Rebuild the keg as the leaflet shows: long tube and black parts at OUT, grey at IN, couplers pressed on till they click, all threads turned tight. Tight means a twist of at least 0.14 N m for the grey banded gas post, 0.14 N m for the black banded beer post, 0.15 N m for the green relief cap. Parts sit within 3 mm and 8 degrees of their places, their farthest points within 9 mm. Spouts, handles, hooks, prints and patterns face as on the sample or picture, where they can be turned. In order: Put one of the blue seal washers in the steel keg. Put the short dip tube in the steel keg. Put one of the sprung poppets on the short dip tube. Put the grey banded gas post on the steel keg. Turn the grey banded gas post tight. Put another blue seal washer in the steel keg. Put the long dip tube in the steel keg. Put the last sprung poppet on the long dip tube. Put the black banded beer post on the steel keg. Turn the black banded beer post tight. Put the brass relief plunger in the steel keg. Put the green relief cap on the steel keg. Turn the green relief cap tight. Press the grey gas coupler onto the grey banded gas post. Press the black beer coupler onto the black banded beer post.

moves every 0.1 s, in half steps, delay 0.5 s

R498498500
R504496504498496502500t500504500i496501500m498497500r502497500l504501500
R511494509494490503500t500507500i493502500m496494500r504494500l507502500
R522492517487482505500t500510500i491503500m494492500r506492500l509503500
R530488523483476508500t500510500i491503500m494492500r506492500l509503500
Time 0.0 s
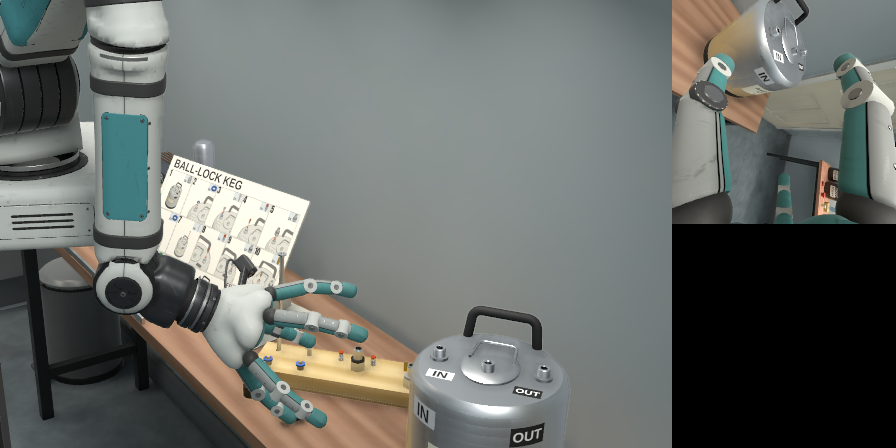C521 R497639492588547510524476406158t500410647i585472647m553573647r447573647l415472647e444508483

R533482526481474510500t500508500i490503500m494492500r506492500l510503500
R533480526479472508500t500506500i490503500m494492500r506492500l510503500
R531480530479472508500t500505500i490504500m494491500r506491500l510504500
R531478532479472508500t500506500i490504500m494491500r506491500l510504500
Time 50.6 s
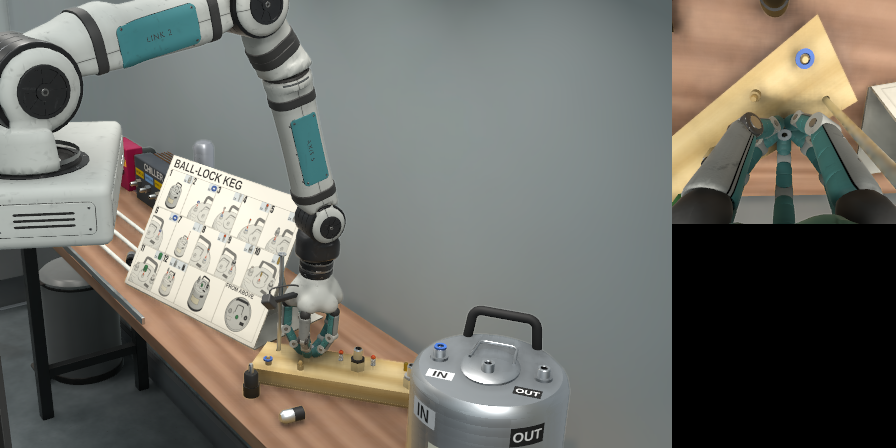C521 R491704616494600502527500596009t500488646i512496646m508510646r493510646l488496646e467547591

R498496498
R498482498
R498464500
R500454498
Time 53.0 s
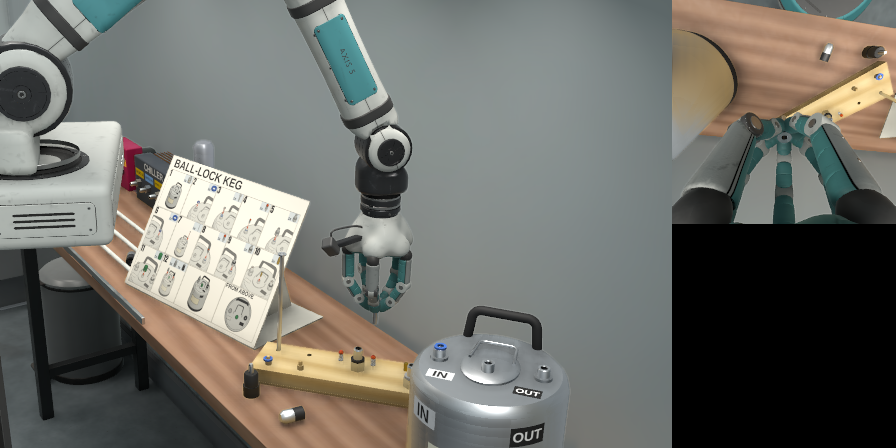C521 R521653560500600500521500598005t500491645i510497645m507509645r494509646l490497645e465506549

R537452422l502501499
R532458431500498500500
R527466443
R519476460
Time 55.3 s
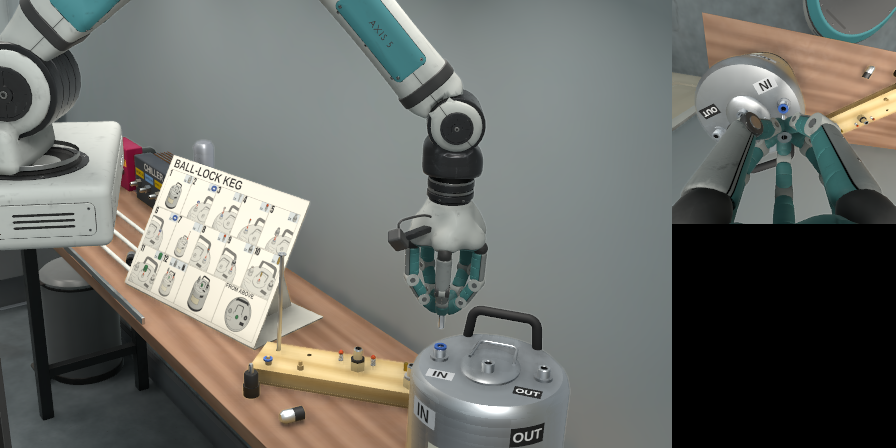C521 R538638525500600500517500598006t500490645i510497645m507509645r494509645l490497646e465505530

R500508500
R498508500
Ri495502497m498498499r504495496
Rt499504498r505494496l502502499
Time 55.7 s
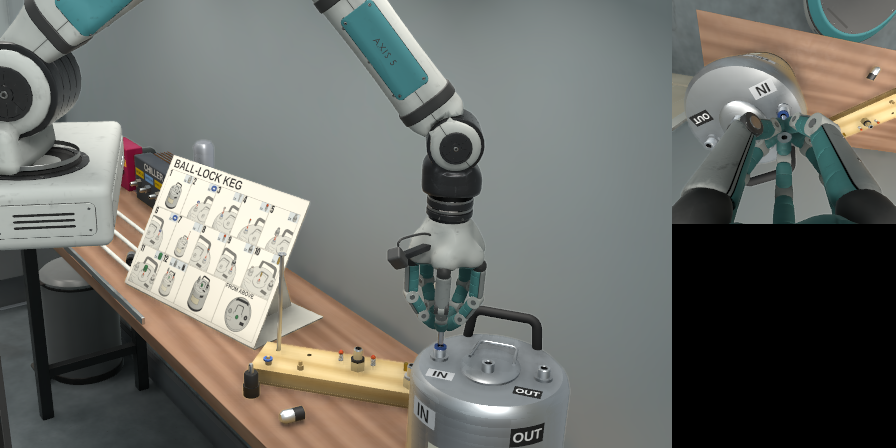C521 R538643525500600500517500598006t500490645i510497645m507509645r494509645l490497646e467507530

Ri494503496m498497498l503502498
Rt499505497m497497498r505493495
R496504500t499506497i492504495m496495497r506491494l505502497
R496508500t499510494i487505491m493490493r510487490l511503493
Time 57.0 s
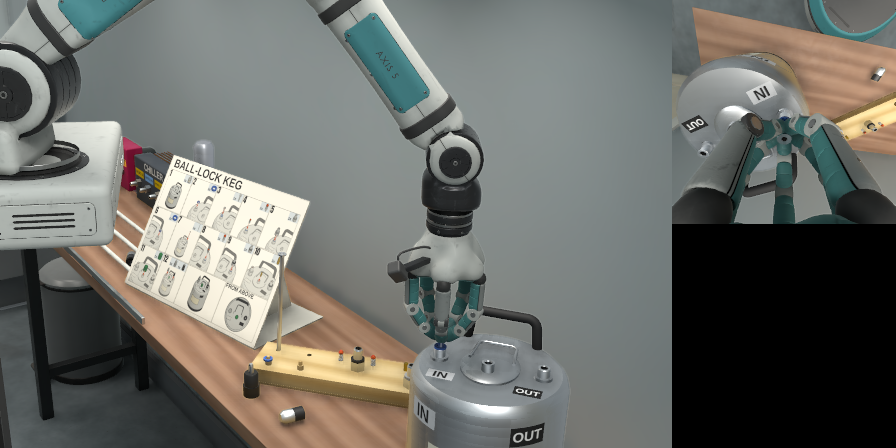C521 R538648525500600500517500598003t500492644i508497643m506508645r494508645l491498644e469510530

R496500498500498500500t500505497i493503496m496495497r505492495l506502497
R496500498500496500500t500499500i499500500m500499500r500499500l501500500
Ri501500500m500501500r500501500l499500500
R498500500m500501500
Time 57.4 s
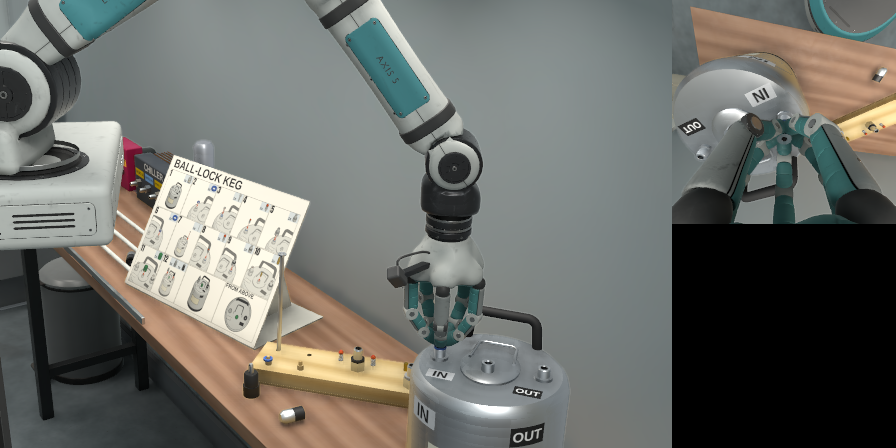C521 R538649525500600500517500598003t500492644i508497643m506508645r494508645l491498644e469510530

Rt500500499i501500499m501501499r500501499l499500499
Rt500499499r499501499
Rt500494500i505498500m503504500r497504500l495498500
Rt500490501i509497501m505507501r495507501l492496501
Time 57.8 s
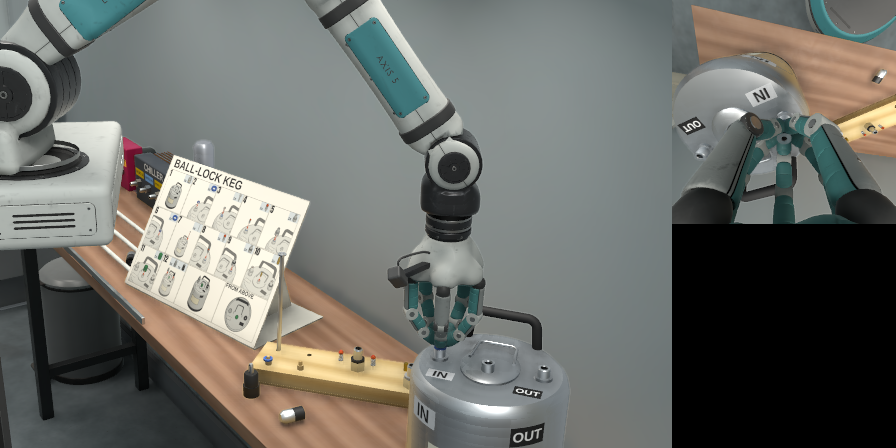C521 R538649525500600500516500599006t500490645i510497644m507509645r493509645l489498645e469510530

Rt500492502i508497503m504505502r496505502l493497502
hold
Rm501501501
hold
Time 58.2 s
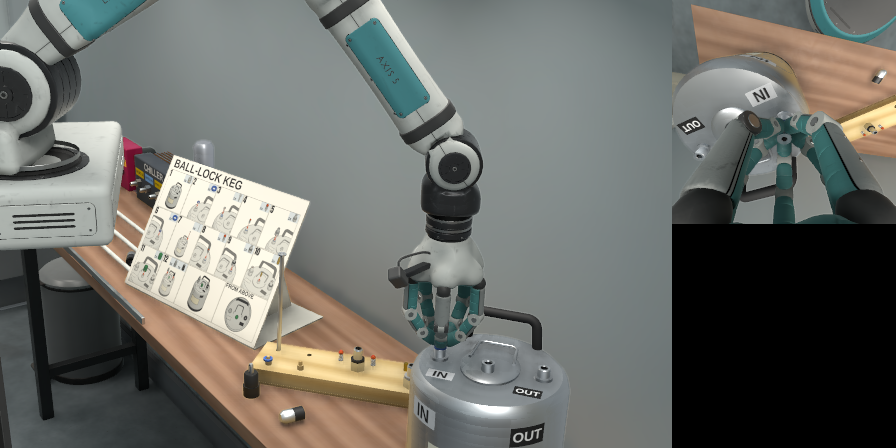C521 R538649525500600500516500599012t500486644i512496644m508511645r492512645l487497645e469510530

R498494498
R498478498
R498460500m500501500
R497450508
R500454516l500499500
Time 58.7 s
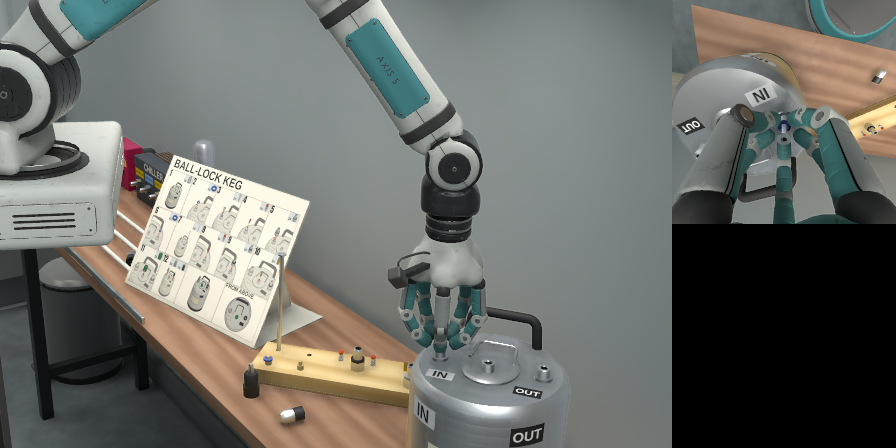C521 R538649525500600500516500599024t500480646i519494646m512516647r489516646l481494646e469510530

R504476521
R504500523
R502514514
R500520504
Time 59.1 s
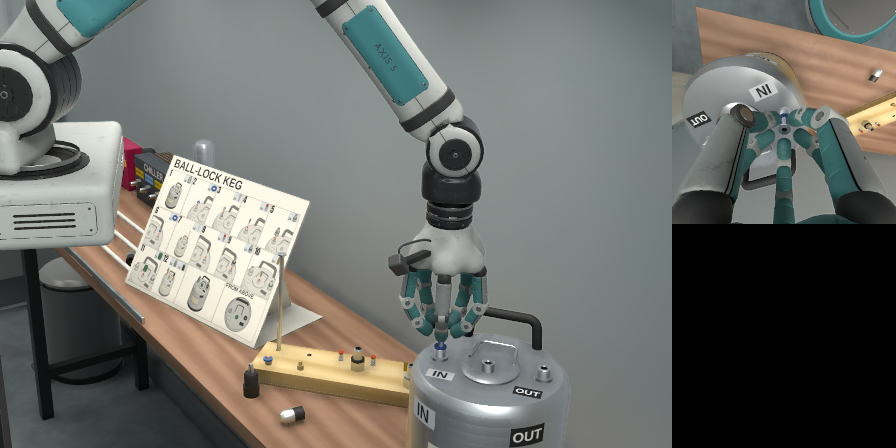C521 R538642526500600500516500599024t500480646i519494646m512516647r488516646l481494646e466506530

R496520500
R496518500
R498516500
R500518500
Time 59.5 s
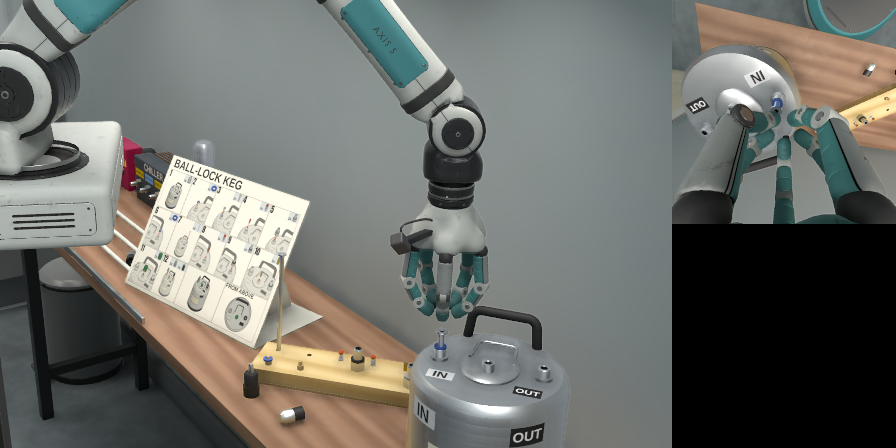C521 R539641530500600500516500599024t500480646i519494646m512517647r488516646l481494646e466506532

R498520500t500499501
R498520500t500498501
R498518500
R498518500t500498501
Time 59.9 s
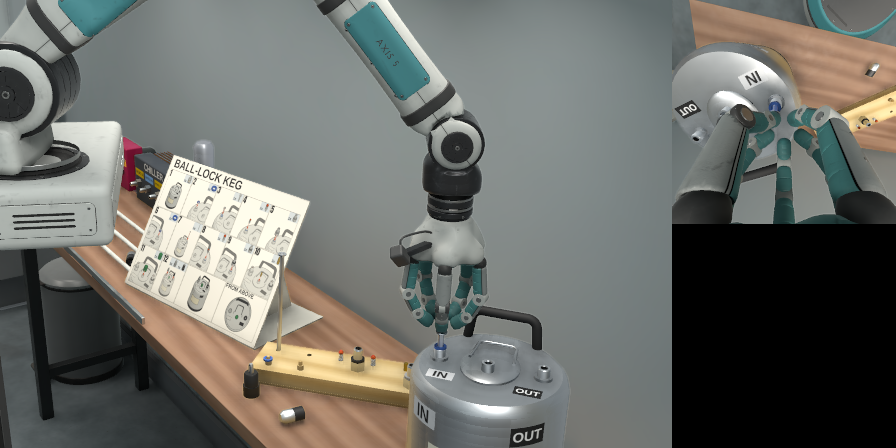C521 R539645531500600500516500599023t500481646i519494646m512517647r488516646l481494646e468508532

Rt500498501
R498508502
Rt500497502
hold
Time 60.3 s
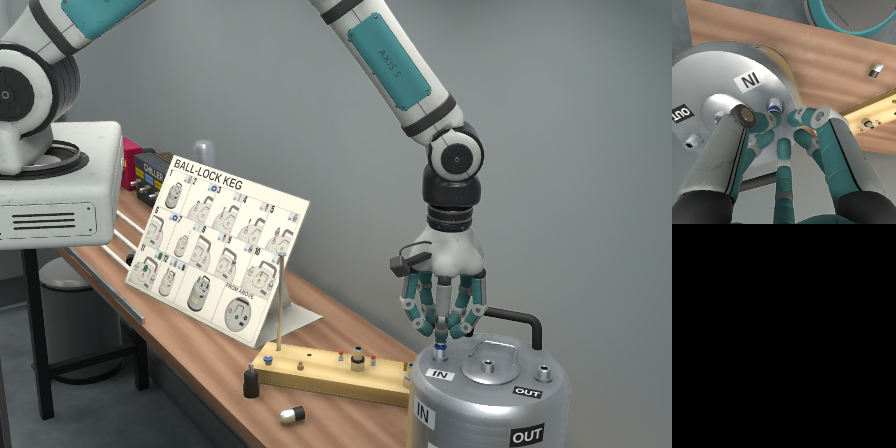C521 R539648531500600500516500599024t500480646i519494646m512517647r488516646l481494646e470510532

Rt500497503
hold
Rt500496503
hold
hold
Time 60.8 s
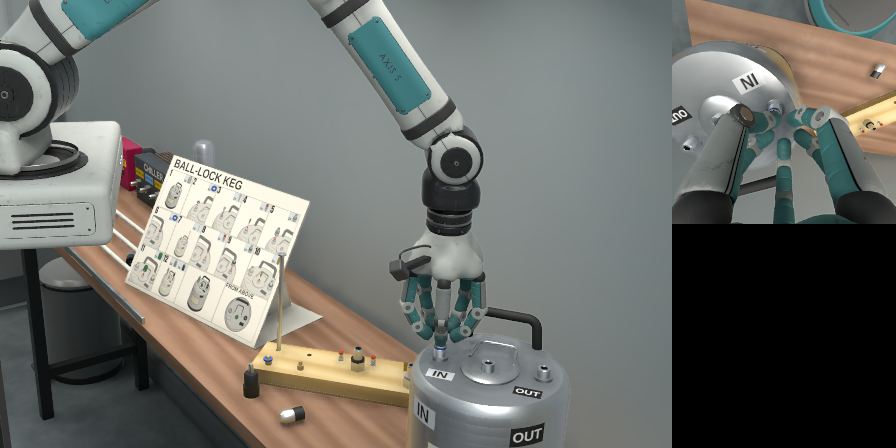C521 R539649531500600499516501599023t500481646i519494646m512517647r488516646l481494646e470511533

hold
Rt500495502
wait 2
R498506500502500500500
R498488500502502500500t500495503
R498470504502504498500t500493503i502500500m501501500r499502500l498500500
R489470525501506488500t500496500i504499500m503503500r497504500l496499500
R481486548502508478500t500500498
R479508560503508472500m502502500r498502500
R481528564506506466500
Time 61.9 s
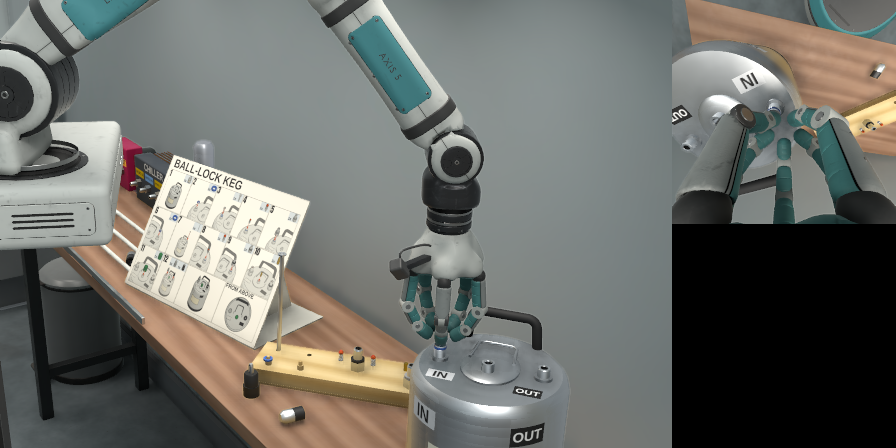C521 R539648531500600499516501599024t500479647i519494646m512517647r488516646l481494646e470510533

R481536562508506465500
R479536560510506467500
R479538562512506467500
R479540566516506468500
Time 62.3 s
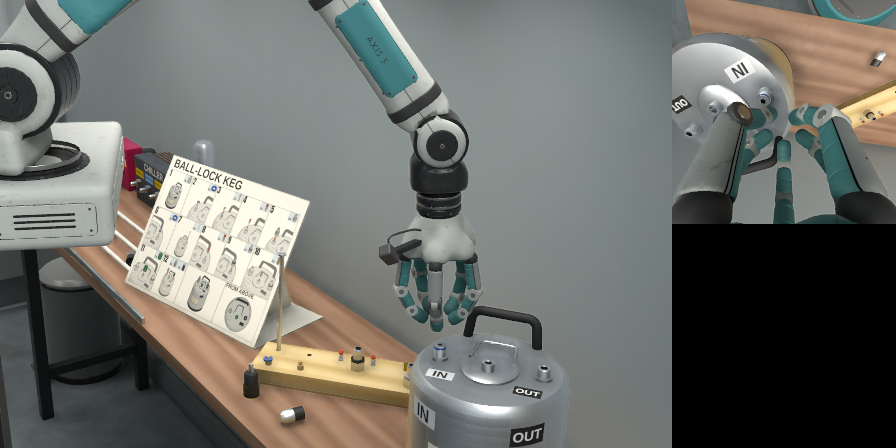C521 R537645538511599500521497598032t500475647i522493646m514519646r486519646l478493646e464504537

R475542578519506474500
R475546584518506484500
R477550584516506498500
R479548584513506511500
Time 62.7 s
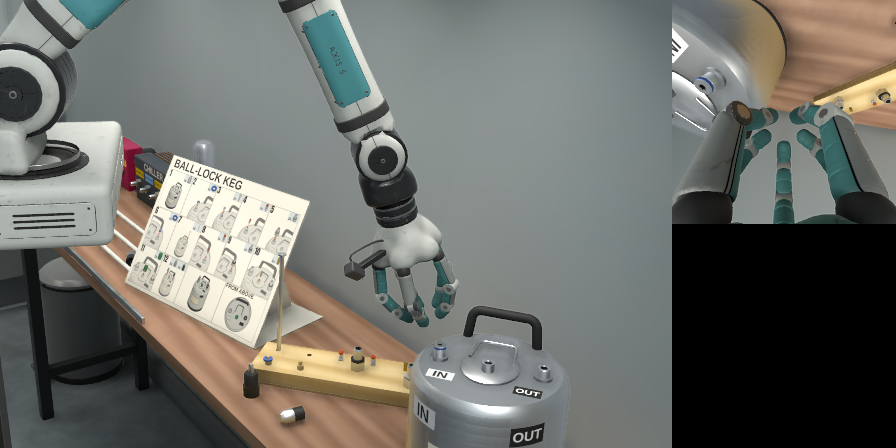C521 R533652553536593505523486596032t500476647i523493646m514519646r486519646l477493646e464505544

R481544578506506523500
R482540572501504530500
R484536567498504536500
R487534565494506536500
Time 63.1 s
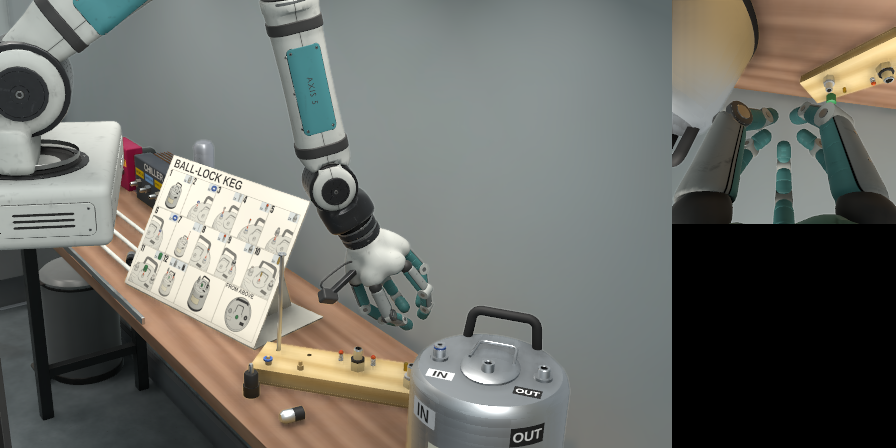C521 R529663570551585514525470592032t500476647i523493646m514519646r486519646l477493646e469513555

R485532563490506533500
R485532563488506531500
R488528555489506529500
R489524543489506523500
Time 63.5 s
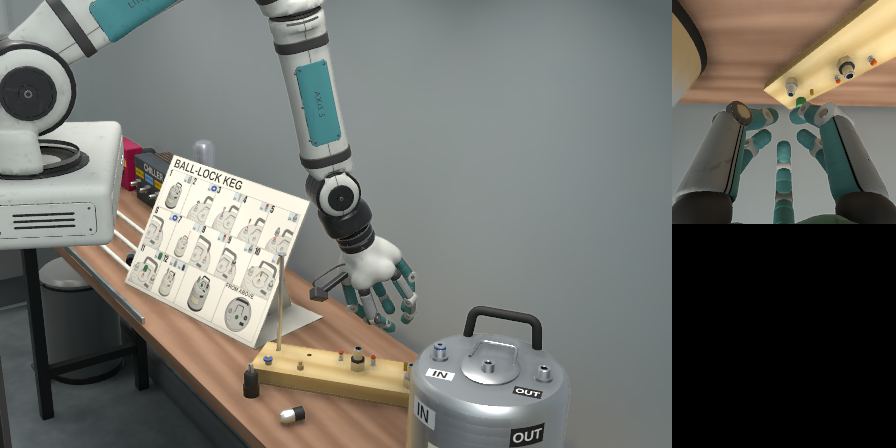C521 R525673588535593514535473590032t500476647i523493647m514519646r486519646l477493646e470520566

R491516529492504515500
R494508517497502510500
R495502508
hold
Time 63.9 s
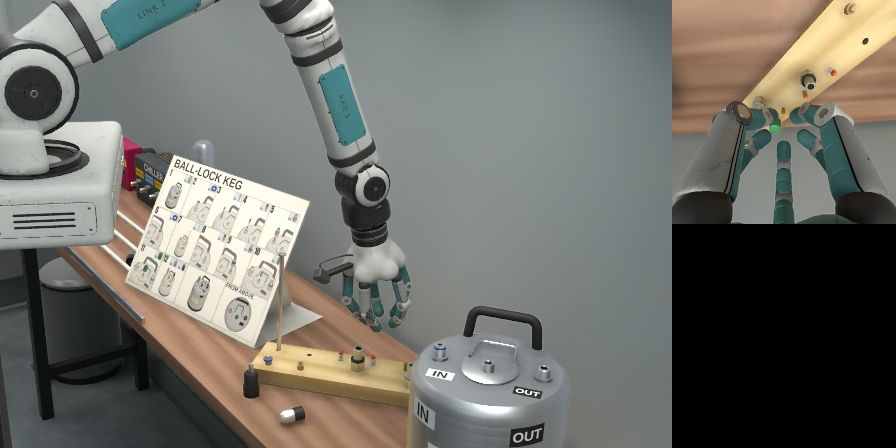C521 R521681602511599505544490589032t500476647i523493646m514519646r486519646l477493646e471531575

R498498498500500500500
hold
hold
hold
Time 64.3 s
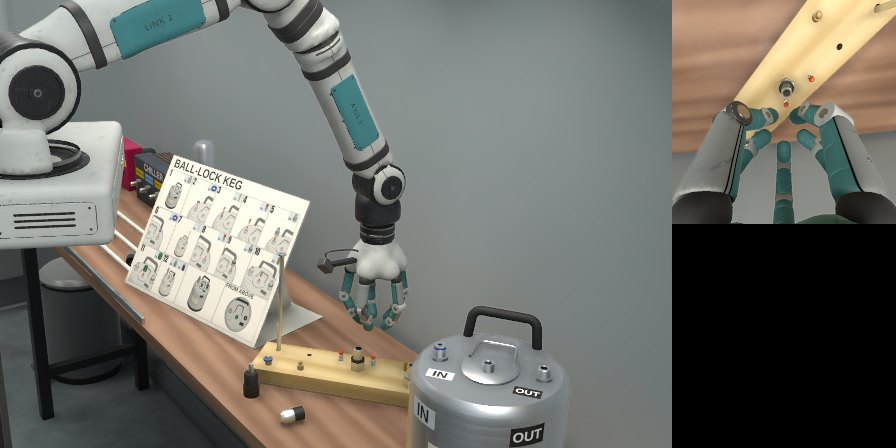C521 R520684608500600500547500588032t500476647i523493646m514519646r486519646l477493646e472536578

hold
hold
R500498496
hold
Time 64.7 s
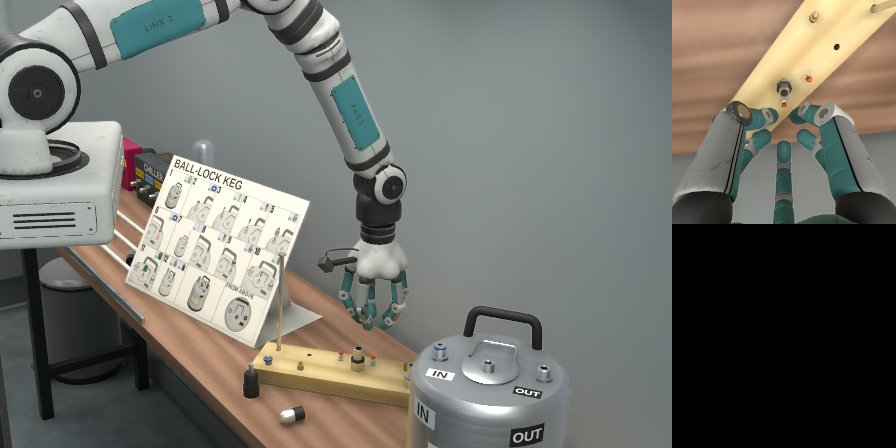C521 R519684608500600500547500588032t500476647i523493646m514519646r486519646l477493646e472536579

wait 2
R502518500t500501500i499500500m499500500r501500500
R506538503
R508552505
R508556503
R504554500
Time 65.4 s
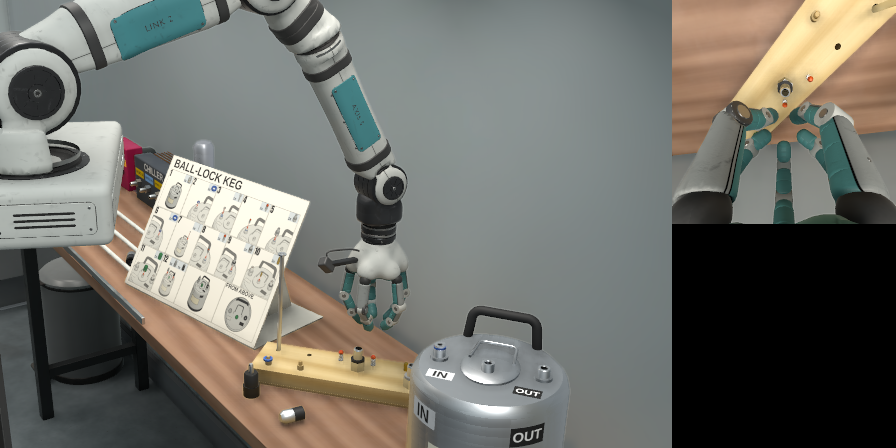C521 R520684608500600500547500588032t500476647i523493646m514519646r486519646l477493646e472536578

R502544500
R498532500
R498520498
R498508498
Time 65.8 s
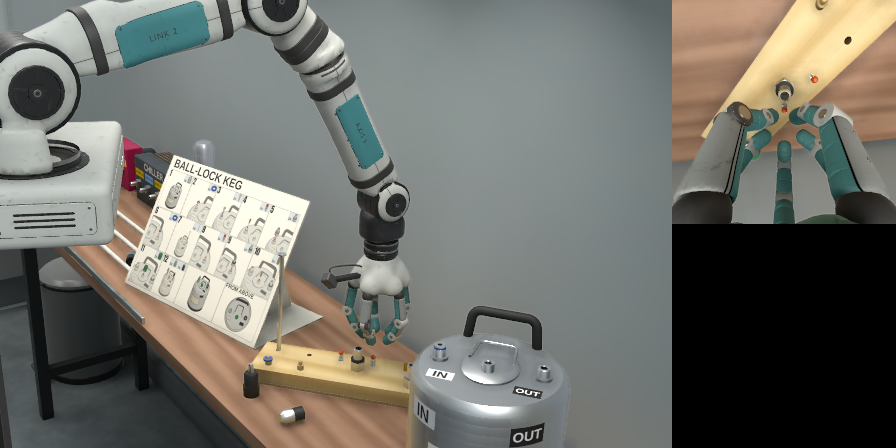C521 R521696609500600500547500588031t500476647i522493646m514519646r486519646l477493646e475547580

hold
R498498498
hold
hold
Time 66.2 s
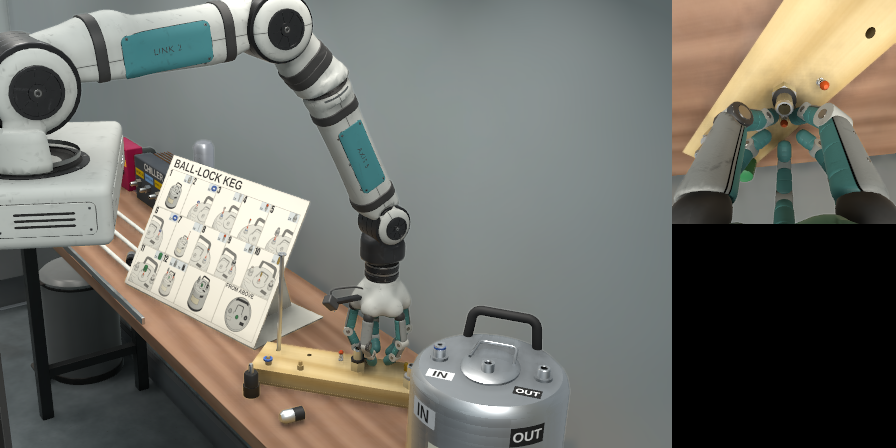C521 R522704610500600500547500588031t500476647i522493646m514519646r486519646l477493646e476554581

R494498495
R491498495
R491496495
R491496495
R491498493
R491498493
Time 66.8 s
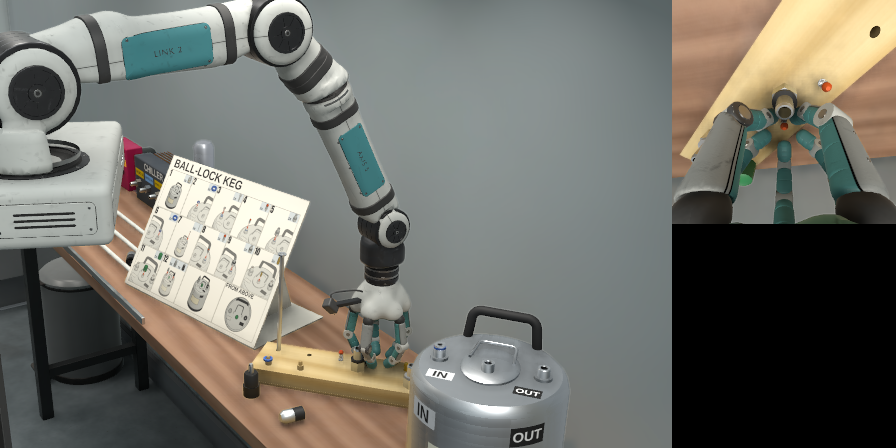C521 R521704609500600500547500588031t500476647i522493646m514519646r486519646l477493646e476555581

R492498495
Rt500502500i499501500m500499500r500499500l501501500
R502498500t500505500i496502500m498496500r502496500l504502500
R504498500
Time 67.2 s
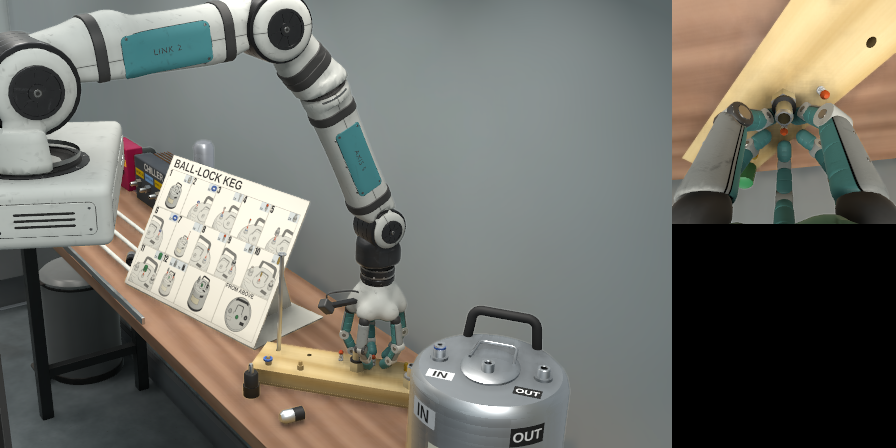C521 R520704608500600500547500588031t500477647i522493646m514519646r486519646l477493646e475553581

Ri496501500m497496500r503496500l504501500
Rt500505498i493502497m496494497r504494497l507502497
Rt500501500i499500500m499499500r501499500l501500500
Rl500500501
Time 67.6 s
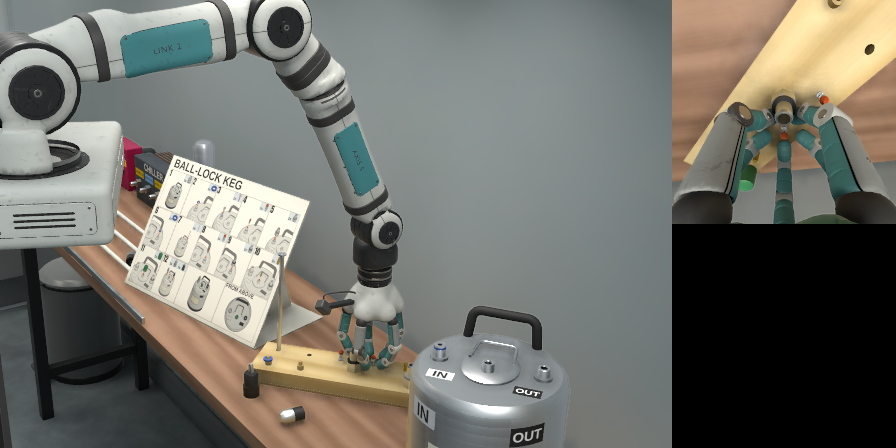C521 R519704608500600500547500588026t500480647i520494647m513518647r487518647l479494647e475553581

Rt500500501i501499501m501501501r499501501
Rt500504500i497501501m498497501r502497501l503501501
Rt500505500l505501500
Rt500506500i495502500m497496500r503496500l506502500
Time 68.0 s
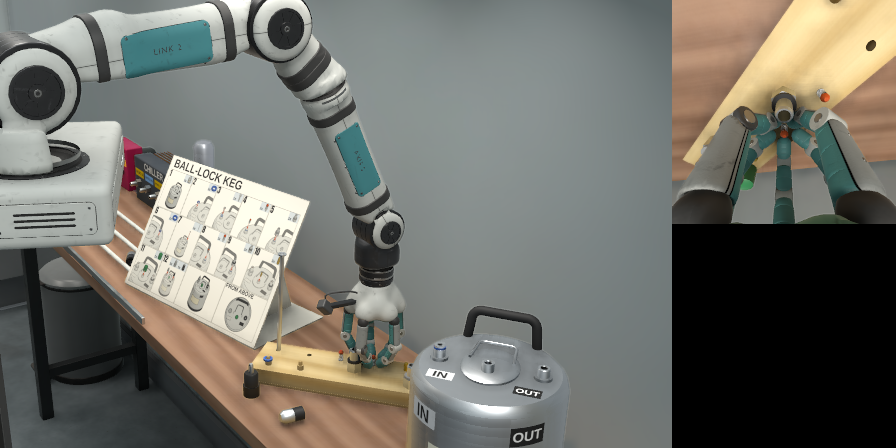C521 R519704608500600500547500588019t500483647i517495646m510514646r490514646l483495646e475553581

Ri494502500m497496500r503495500l506502500
Rt500504498i494502497m496495497r504495497l506502497
Rt500501499i498500499m499498499r501499499l503501499
Ri498500499m499498499r501498499
Rl501500499
Rt500504498i494502497m496495497r504495497l506502496
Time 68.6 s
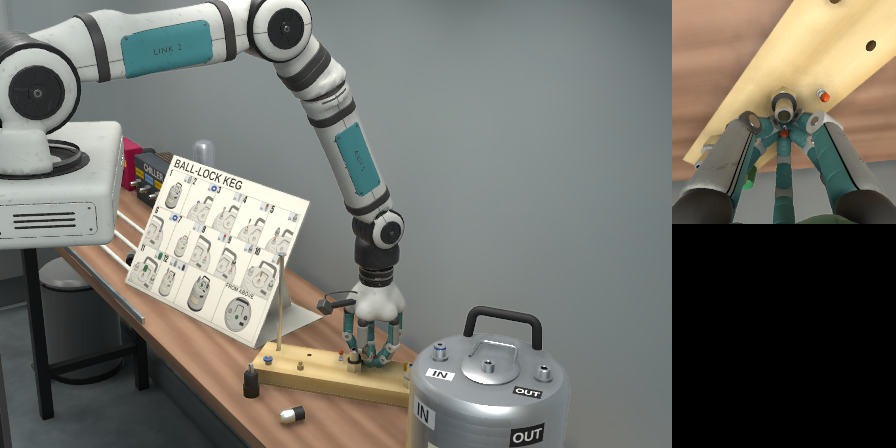C521 R519704608500600500547500588009t500489647i513496647m508511647r492511647l488496648e475553581

Ri493502496m495495496r504495496l507502496
R500494498l506502497
R500480498t500504498i495502497r503496497
R498464498m497496497
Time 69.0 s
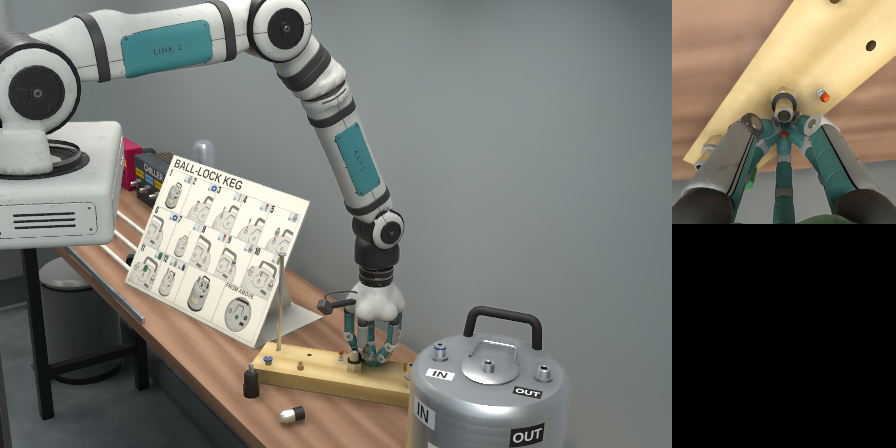C521 R519704608500600500547500588007t500489647i511496647m507510647r493510647l489496647e475553581

R499446494500498500500
R502434484500496500500
R506430460500494500500
R511432435500492500500
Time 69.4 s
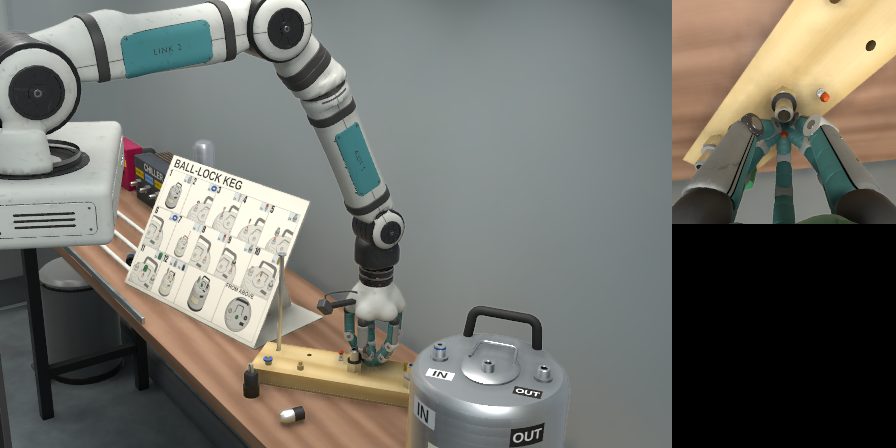C521 R520703608500600500547500588005t500490646i510497646m506509646r494509646l490497646e475552581

R517436419500492500500
R518440415500490500500
R516442415500490502500
R515442417498492502500
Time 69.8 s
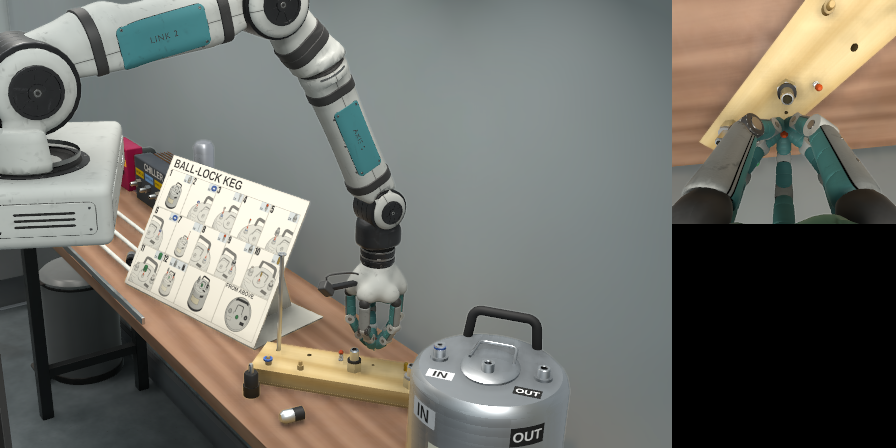C521 R520691606500600500545500589005t500490646i510497646m507509646r494509646l490497646e474539577

R517442417498492500500
R518442415500492500500
R518440415500492500500
R516440415498490500500
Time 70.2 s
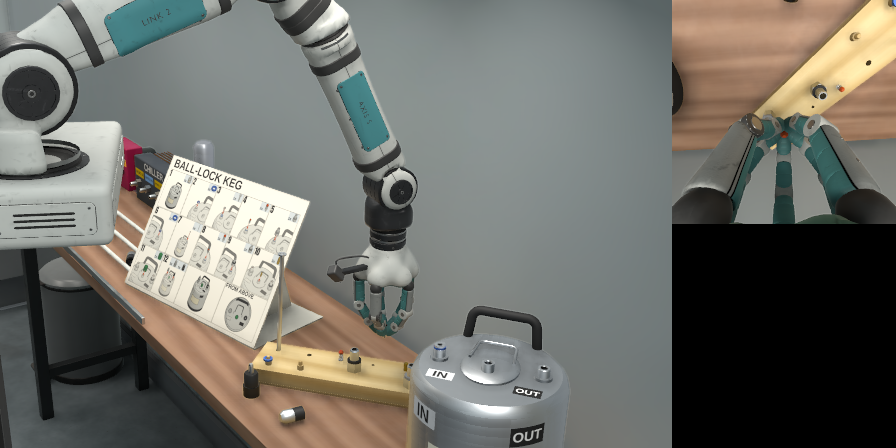C521 R524676586500600501538499593005t500490646i510497646m507509646r494509646l490497646e474527565

R516442415498490500500
R518442415500492500500i496501498l506502497
R518442415500492500500
R516442415500492500500
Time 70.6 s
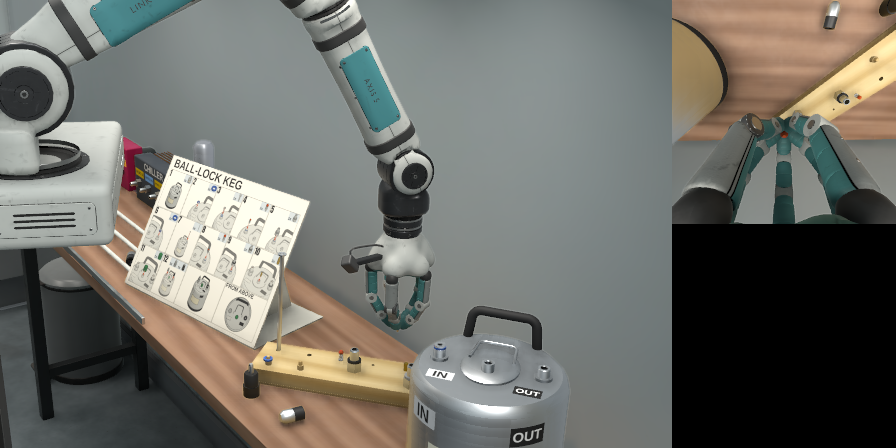C521 R529663568500600501532499595005t500490646i510497646m507509646r494509646l490497646e472516553

R515442417500492500500
R515444419498492500500
R514450427498492500500
R513460441500494500500
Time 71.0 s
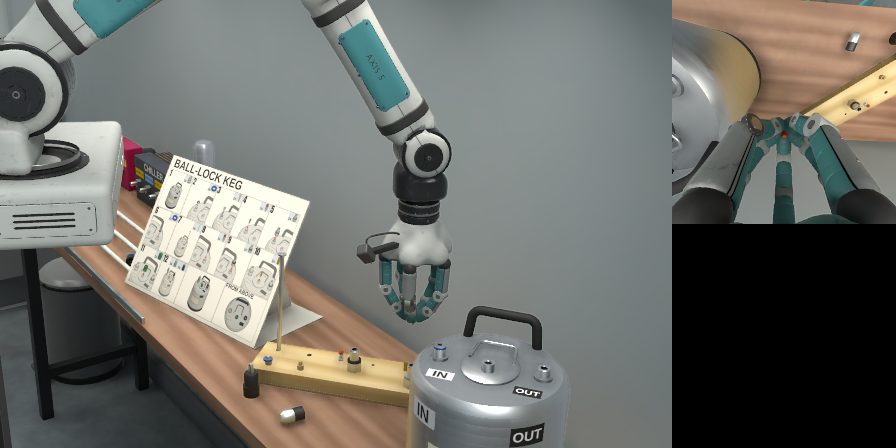C521 R532652551500600500526500597005t500490646i510497646m507509646r494509646l490497646e468509542

R509472459500496500500
R503480474
R499490488
R498496496
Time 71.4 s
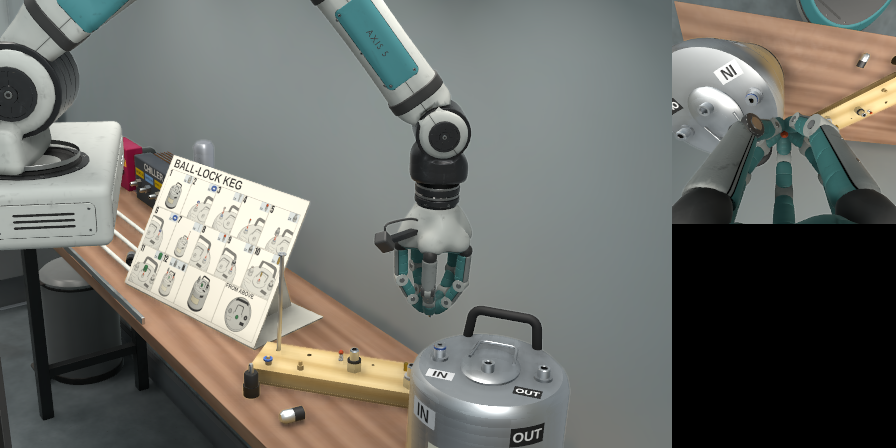C521 R536638532500600500519500598005t500490646i510497646m507509646r494509646l490497646e464503533

hold
hold
hold
hold
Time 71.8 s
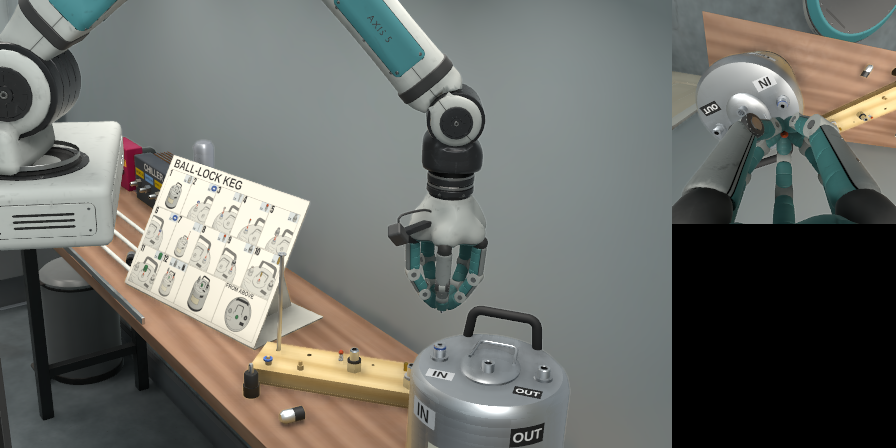C521 R538634525500600500517500599005t500490646i510497646m507509646r494509646l490497646e462502530

R498498500
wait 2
R498516500
R498532500
R498538500
R498538498
R498532498
R496524500
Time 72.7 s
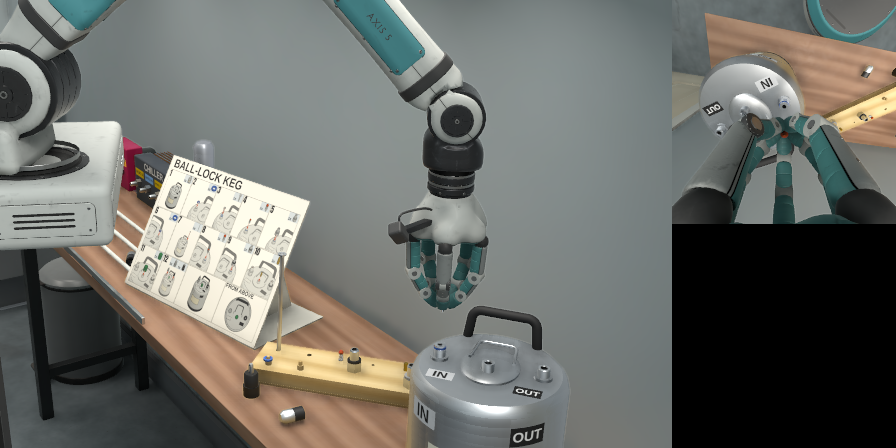C521 R538634525500600500517500599005t500490646i510497646m507509646r494509646l490497646e463503530

R498516500
R498512500i496500498m496495497l506503496
R498510498
R498508498
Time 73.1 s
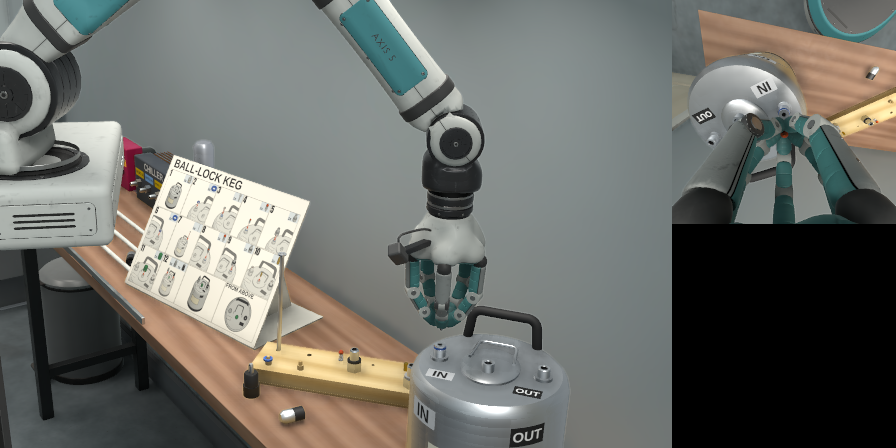C521 R538643525500600500517500599005t500490646i510497646m507509646r494509646l490497646e467507530

R498504498
hold
R496500500
hold
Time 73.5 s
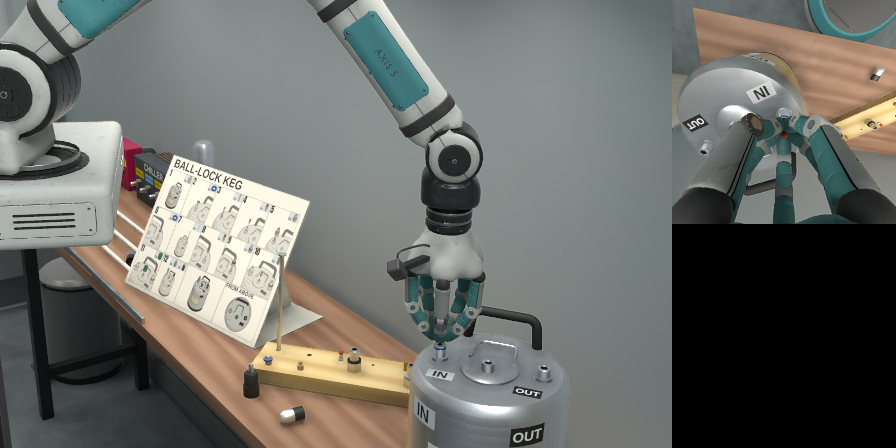C521 R538647526500600500517500599005t500490646i510496646m507509646r494509646l490497646e469509530

hold
hold
hold
R498498500500498500500t500502499i498501499m498497498r502498499l503501498
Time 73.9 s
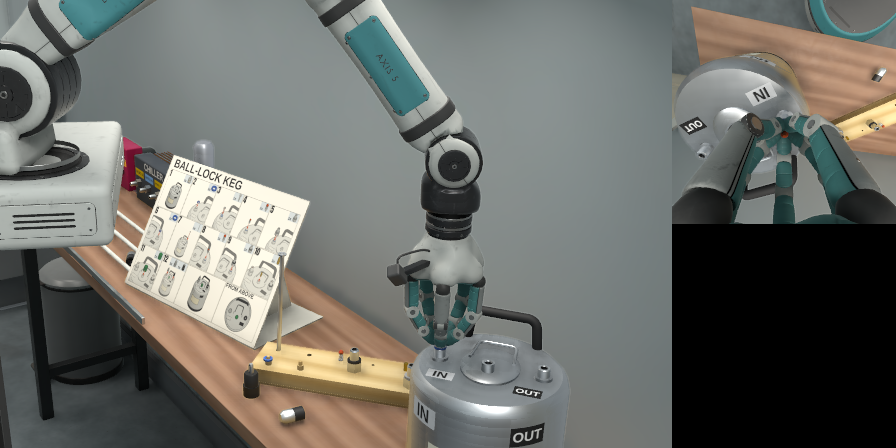C521 R538648525500600500517500599005t500490646i510496646m507509646r494509646l490497646e469510530

Rt500501500i499500500m500499500r500499500l501500500
R498498498500498500500t500499500i501500500m500501500r500501500l499500500
Rm500501500r500501500
Rt500499499i501499499m501501499r499501499l499500499
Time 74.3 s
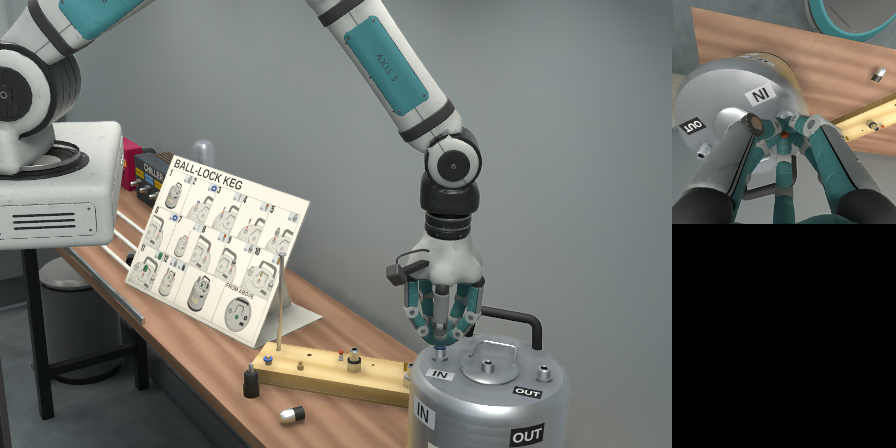C521 R538648525500600500517500599005t500490646i510496646m507509646r494509646l490497646e469510530

R498500500t500499500i501499500
Rt500496500i504498500m503504500r497503500l495498500
Rt500495500i504498500r497504500
Rt500495500i504499500r498503501l496498501
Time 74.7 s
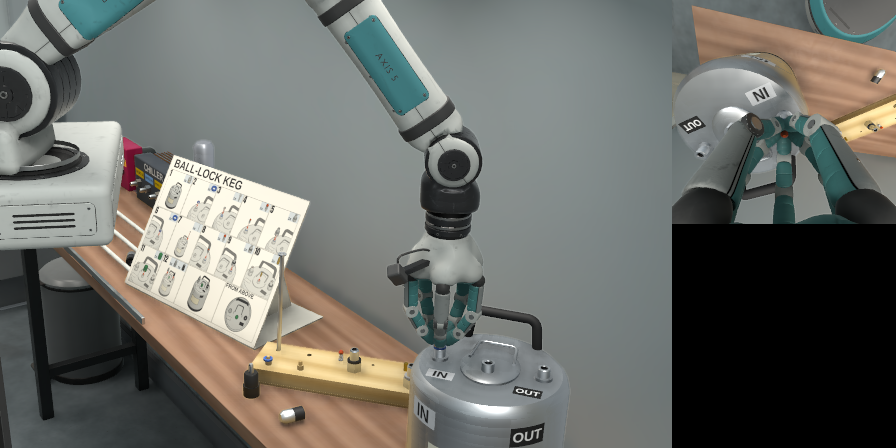C521 R538648525500600500516500599008t500489646i511496647m507510647r493510646l489497646e469510530

hold
R498494498
R498476500500494500500r499500500l499500500
R498456504500486498500t500498500i502499500m501502500r499502500l498499500
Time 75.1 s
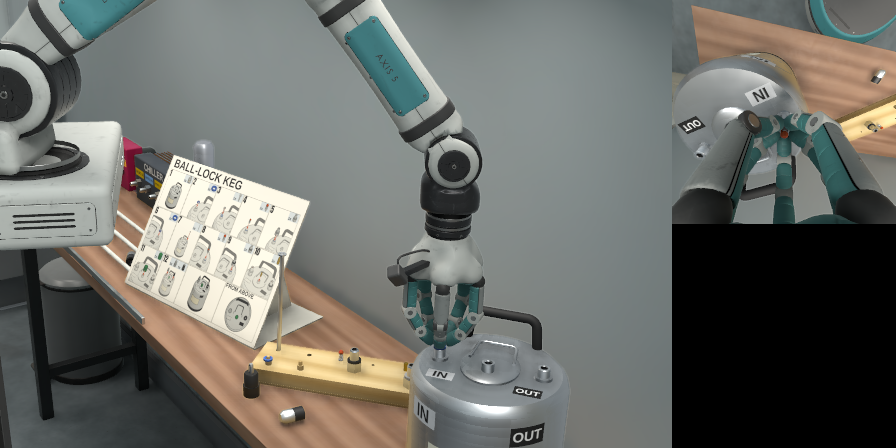C521 R538648525500600500516500599015t500485646i514495646m510513646r491512646l486496646e469510530

R492454517499482490500t500495500i505498500m503505500r497505500l494498500
R484466532498482480500t500492500i508498500m504507500r495507500l492498500
R481486540497484472500
R483504540498484468500l496499500
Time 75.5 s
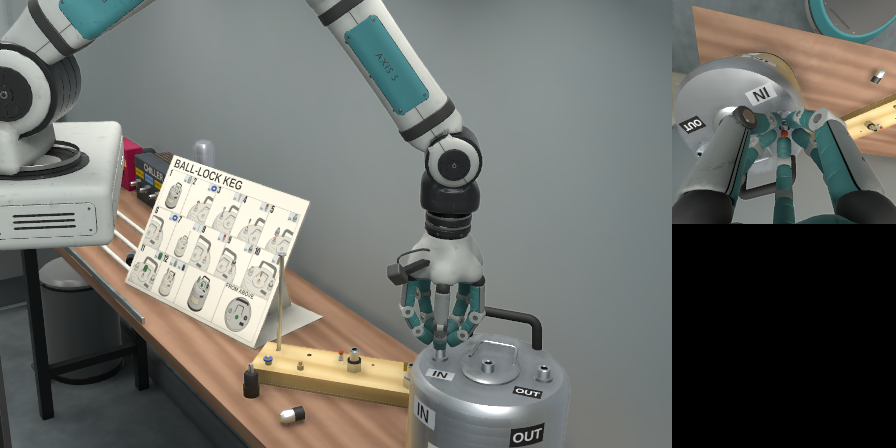C521 R538646525500600500514500599019t500482646i517495646m511514646r490514647l484495647e468508530

R484512538500486466500
R482514538500486466500
R479516546500484468500
R478518554499482472500
